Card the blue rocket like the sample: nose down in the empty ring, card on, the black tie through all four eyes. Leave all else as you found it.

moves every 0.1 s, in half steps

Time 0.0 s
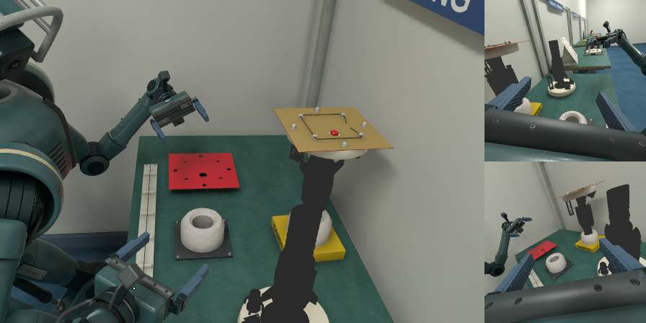C532 R482624379546508588588509453110e404671342 L475624490545507411416536460110e399674524

hold
R500496500 L500496500
R500484500e500484500 L500484500e500484500
R500468500e498466501 L500468500e500466500
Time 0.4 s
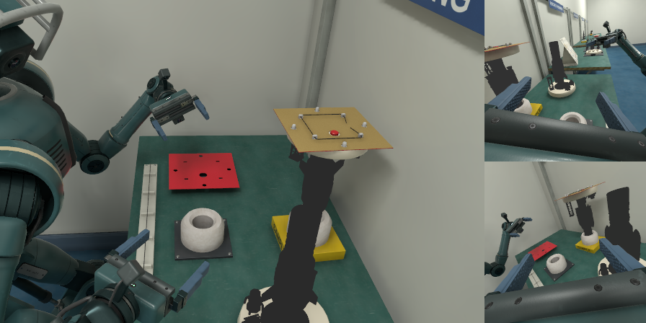C532 R482621379546508588588509453110e404670342 L475621490545507411416536460110e399673525

R500456500e500458500 L500456500e500456500
R500448500e505454496 L500448500e505454502
R500450500e505456496 L500450500e505456502
R500458500e502458499 L500458500e501458502
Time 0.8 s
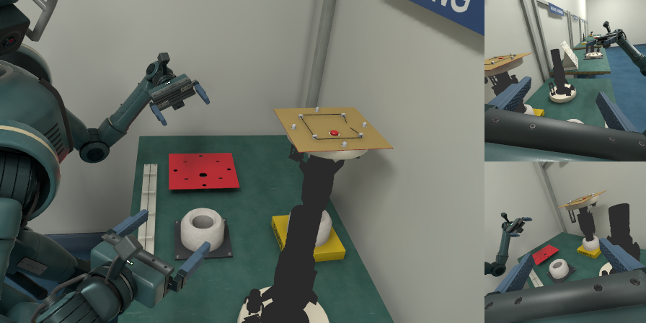C532 R482611379546508588588509453110e405660341 L475610490545507411416536460110e400663525

R500460500e500460500 L500460500e498460501
R500460500e500460500 L500460500e500460500
R500462500e498460501 L500462500e499462498
R500462500e498460501 L500462500e499462498
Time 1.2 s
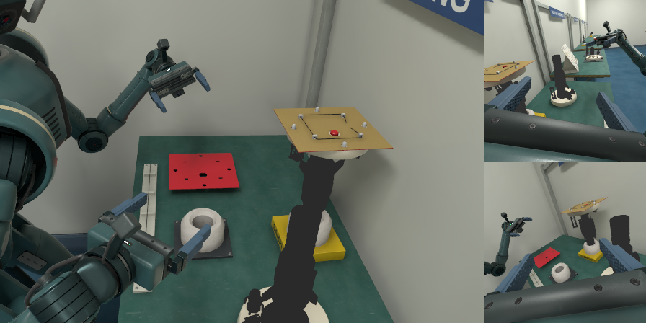C532 R482602379546508588588509453110e405651341 L475601490545507411416536460110e400654525

R500466500e497462503 L500466500e497464497
R500476500e495468508 L500476500e492468496
hold
hold
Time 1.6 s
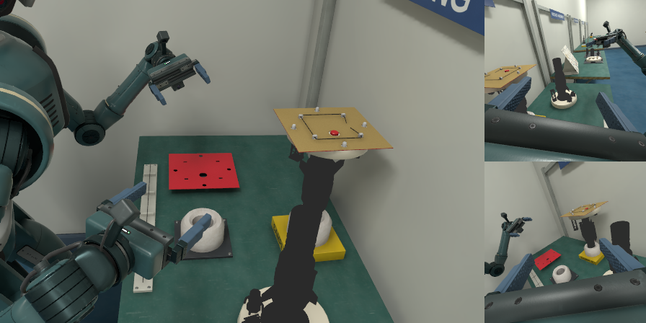C532 R482598379546508588588509453110e404645343 L475597490545507411416536460110e399647524

hold
hold
hold
B500500498
B499497488
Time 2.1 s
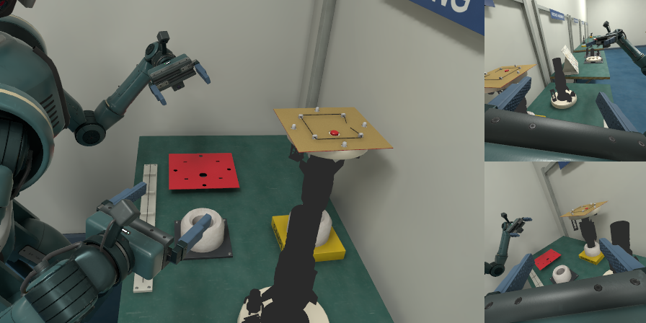C532 R482598379546508588588509453110e403645342 L475597490545507411415536460110e399648524

B498491471
B497487454
B496484444
B496484443
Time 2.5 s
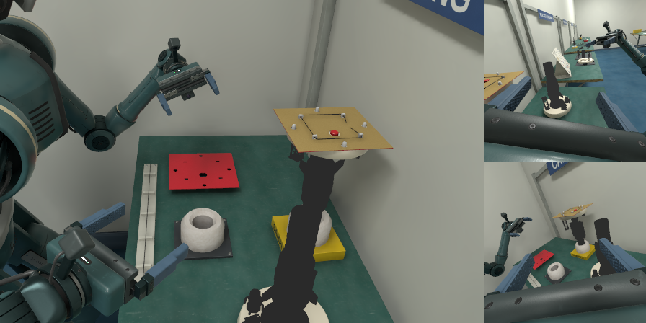C532 R475598361557508582581509442110e392645335 L482597472533507406411536471110e411648516

B496486450
B497490464
B499496483
hold
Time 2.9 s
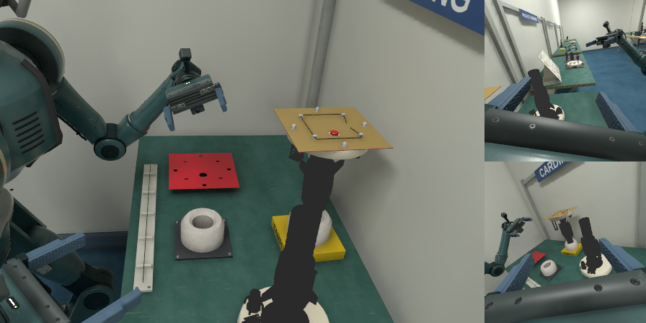C532 R466598345566508575574509434110e381645329 L485597455522507403409536482110e420648507

hold
hold
hold
hold
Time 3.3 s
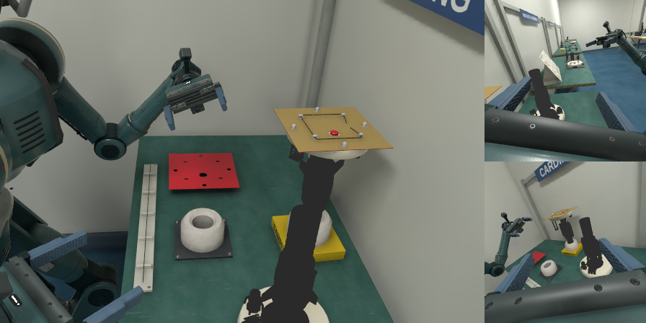C532 R466598346566508575574509434110e381645329 L485597456523507403409536481110e420648507

hold
E505500
E526500
E557499
E590499
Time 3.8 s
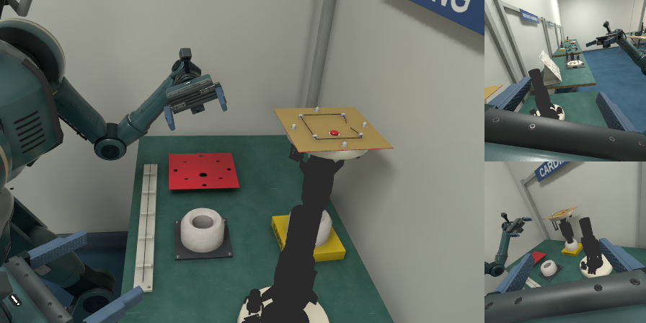C532 R466598346566508575574509434110e381645329 L485597456523507403409536481110e420648507

E612499
E619499
E608499
E580499
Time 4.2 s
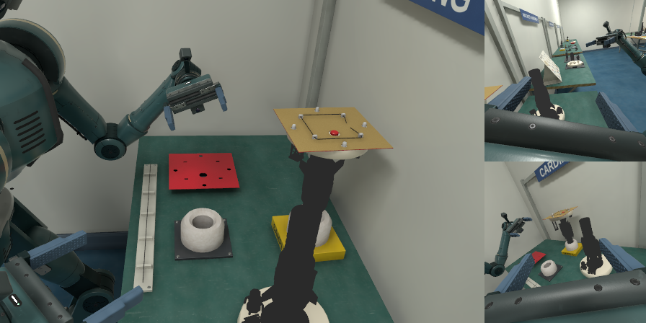C532 R466598346566508575574509434110e381645329 L485597456523507403409536481110e420648507

hold
hold
hold
hold
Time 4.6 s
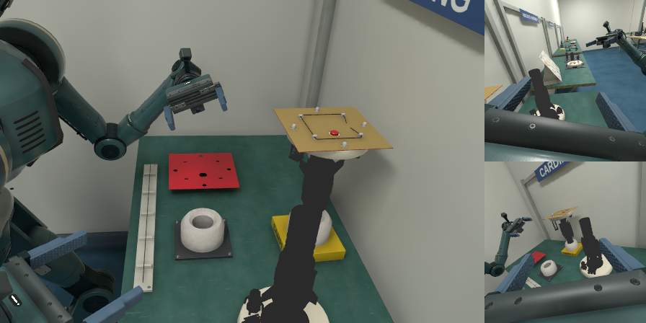C532 R466598346566508575574509434110e381645329 L485597456523507403409536481110e420648507

hold
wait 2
L505506491506496487500
L511514479512492473500
L519520468520488460500
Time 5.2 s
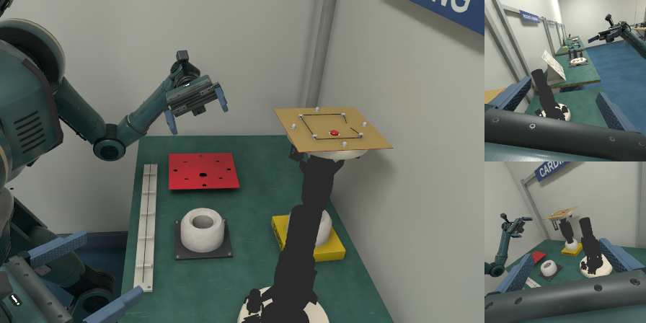C532 R466598346566508575574509434110e381645329 L486599453526509404413546481110e419648506

L524526461528484449500
L524530457532484444500
L525530455533486442500
L526530457532486444500
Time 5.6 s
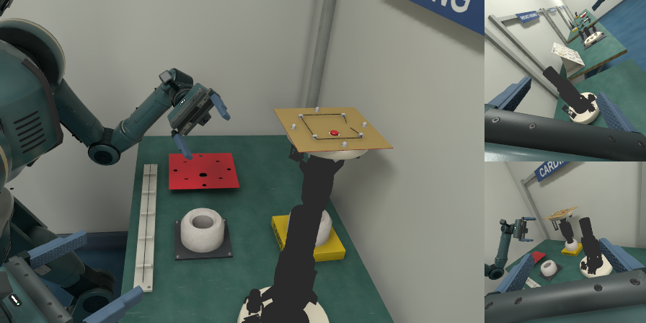C532 R466598346566508575574509434110e381645329 L492605444542516411442580487110e417650503

L524530457534486446500
L524528457538488447500
L524530459538488447500
L524530459540488449500
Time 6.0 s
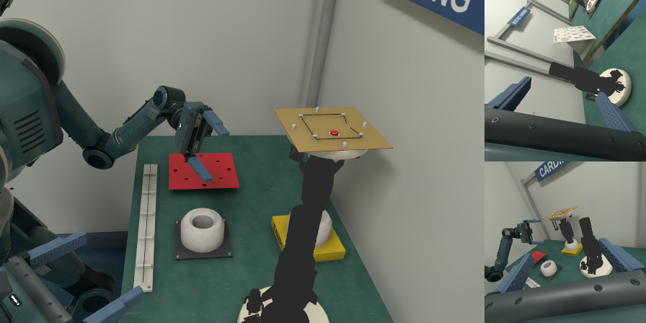C532 R466598346566508575574509434110e381645329 L497610436556519420475597506110e414652501

L522530459542488450500
L522530459542490450500
L522530461543490452500
L524530461543488454500
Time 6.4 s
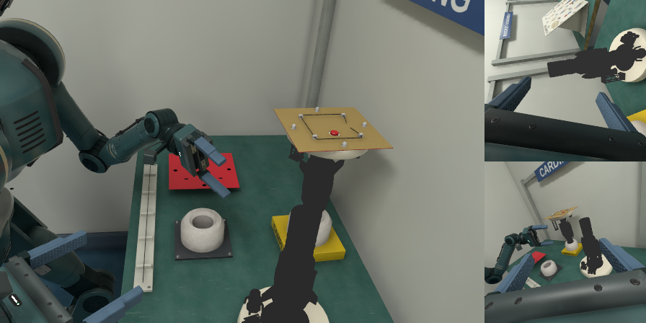C532 R466598346566508575574509434110e381645329 L503618426572519433514590541110e414653498

L522528461545490454500
L522528463547490454500
L522528463547488454500
L520530462547488456500
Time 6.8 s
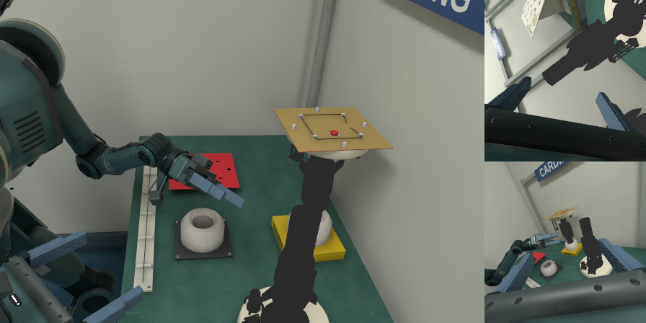C532 R466598346566508575574509434110e381645329 L508624417583513446537560571110e413654491

L519526464549490459500
L519524464549488459500
L517524466549488459500e492502458
L512522471539490467500e500498474
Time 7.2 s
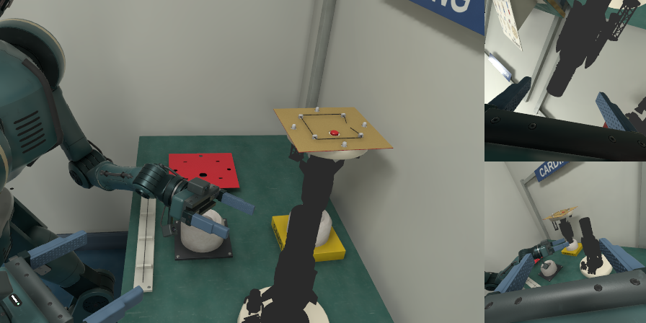C532 R466598346566508575574509434110e381645329 L512630409590504456542517589110e411655482

L509514481528492478500e506496487
L505506491516496488500
hold
hold
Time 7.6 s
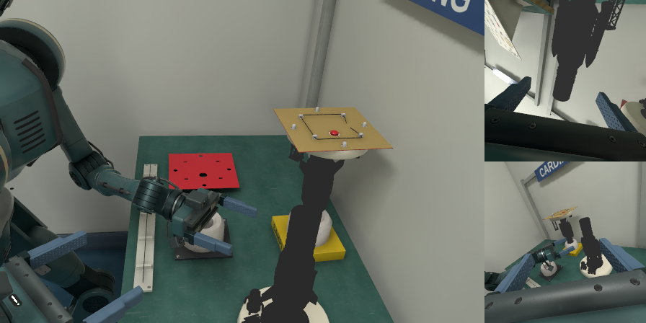C532 R466598346566508575574509434110e381645329 L513631406592500460540500592110e412654480

hold
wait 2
L501500504
hold
hold
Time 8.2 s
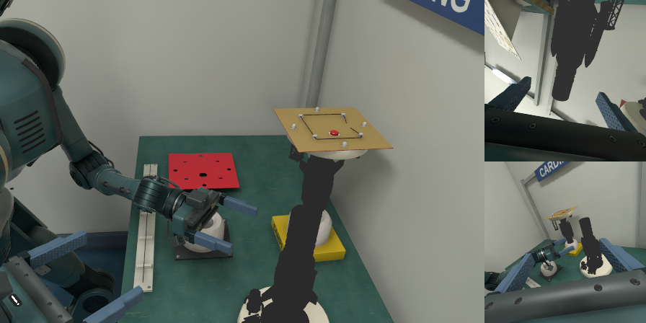C532 R466598346566508575574509434110e381645329 L514631407592500460540500592110e412654481

hold
L515500494500500500496
L532498489500500500489
L551496481
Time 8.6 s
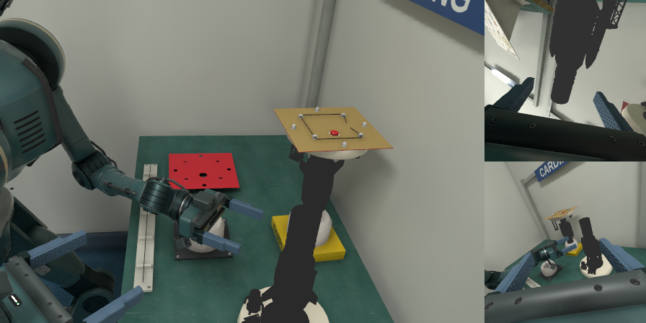C532 R466598346566508575574509434110e381645329 L519631405592500460540500592099e415653479

L564494477500498500490
L569494474
L566494475498500500495
L560496478e539464465
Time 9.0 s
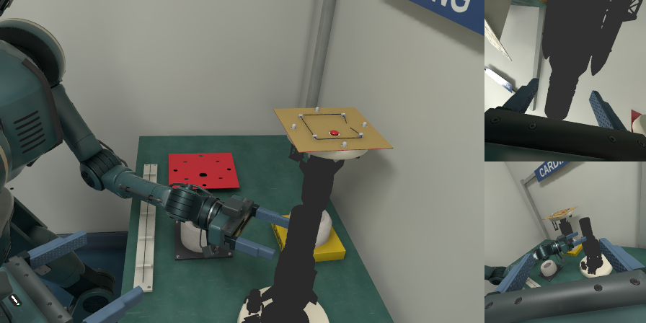C532 R466598346566508575574509434110e381645329 L533630399592500460540501592086e424646470

L553498482500500500496e540464474
L547500483e537464479
L539500483e535464483
L522500489e530472502
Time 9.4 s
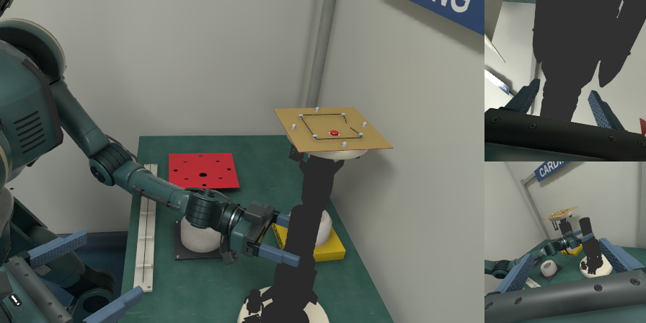C532 R466598346566508575574509434110e381645329 L542630395592500460540501592082e432638464

L507502497e527482522
Le526486532
L500504502e528482532
L500504500502500502500e528478530
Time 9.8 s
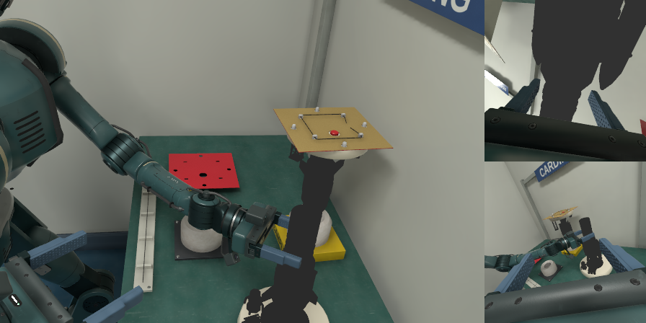C532 R466598346566508575574509434110e381645329 L542630395592499460540500592082e438634470

Le528474528
L500502500500500500497e529472524
L508502499500500500500e523474511
L515502494e515476492
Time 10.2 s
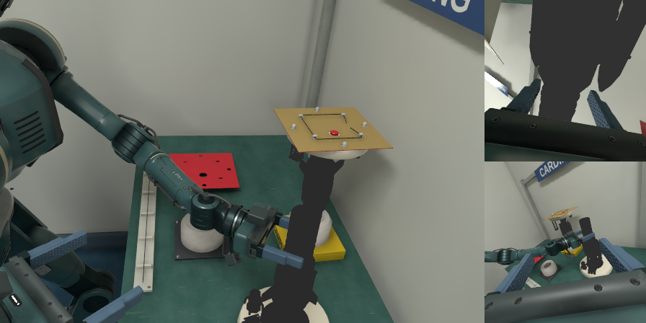C532 R466598346566508575574509434110e381645329 L544630395592499461539500592079e444628475

L513500494
hold
hold
hold
L500502500500500500460
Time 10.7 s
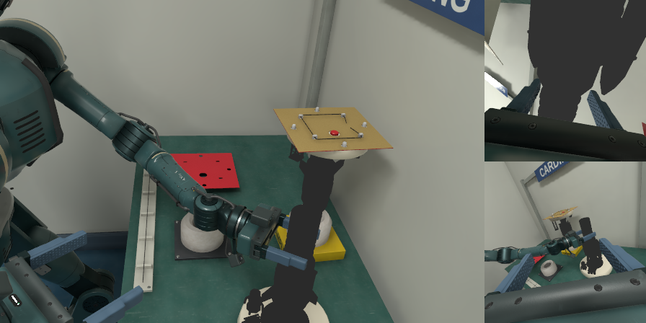C532 R466598346566508575574509434110e381645329 L545630394592499460540500592079e445626473

L500502500500500500460
L500500500500500500460
L500500500500500500460
L500500500500500500460
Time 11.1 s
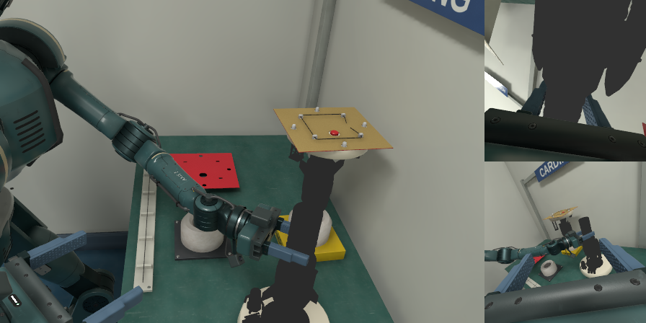C532 R466598346566508575574509434110e381645329 L545630394592499460540500592054e445626473

L500502502500500500490
L500494502500500500490
L500480502500500502490
L500462500
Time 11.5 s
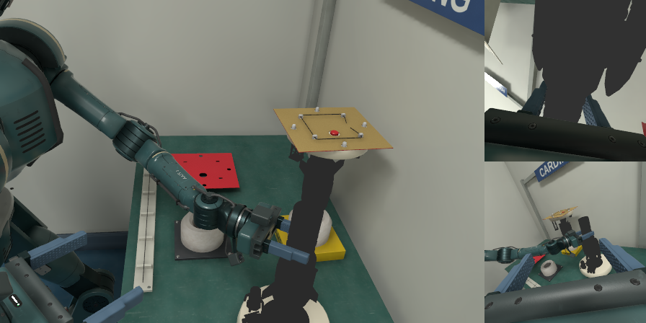C532 R466598346566508575574509434110e381645329 L545628394592500460540501592054e445626474

L498456498
L498462498500500498500
L500480500
hold
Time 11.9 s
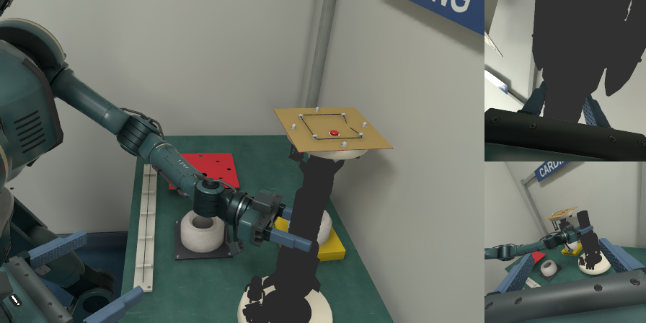C532 R466598346566508575574509434110e381645329 L545621394592500460540500592054e447623476

L500500500500500500500
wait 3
L500498500
L500496498
hold
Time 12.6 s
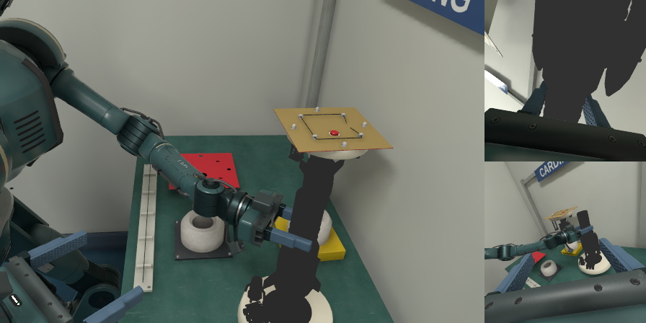C532 R466598346566508575574509434110e381645329 L545621394592500460540500592054e447623475

hold
hold
B500501500
B500507500
B501515500
